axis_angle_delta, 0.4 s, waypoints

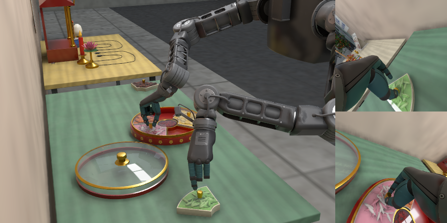R 573 -112 59, 0 -1 -100, 76 -65 1, 4, tips 16 32 124, 17 57 126, 6 45 63, -10 43 56. L 576 359 86, 0 0 -100, -49 -87 -1, 20, tips 15 -22 125, 15 -71 125, 6 -43 75, -10 -40 67. Base. Camera 903 1156 648, -28 -88 -38, -95 31 -3

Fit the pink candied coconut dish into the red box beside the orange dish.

right position: 0.0 0.0 0.0; gripper: 0.0; thumb: 0.1 0.9 -0.3; index: 0.1 -0.8 -0.3; middle: 0.0 -0.1 0.0; ring: 0.0 0.0 0.0
left position: -0.3 0.4 -0.5; rotation: -0.03 -0.26 -0.97 0.9; gripper: 1.3; thumb: 0.0 -0.5 0.0; index: 0.0 0.5 0.0; middle: -0.1 0.1 0.0; ring: 0.0 0.0 -0.1
base: -0.1 0.1 0.0
